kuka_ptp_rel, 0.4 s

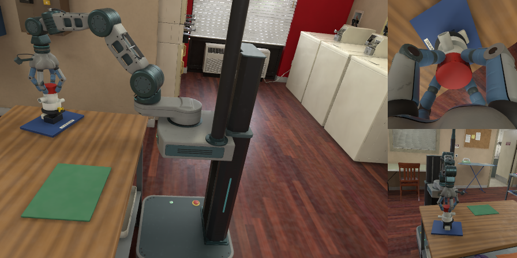R joints -1 17 33 74 -4 73 79, 666 -108 174, -1 2 -100, -2 -100 -2, 51, tips 0 -30 156, 33 0 157, 0 41 157, -37 0 157. Torso joints 575. Base. Camera 149 1061 671, -11 -87 -49, -99 7 11

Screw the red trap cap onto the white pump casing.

PTP_REL {A1 -4.98, A2 6.64, A3 1.16, A4 -1.68, A5 0.22, A6 0.47, A7 46.44}
GRIP(36.5)
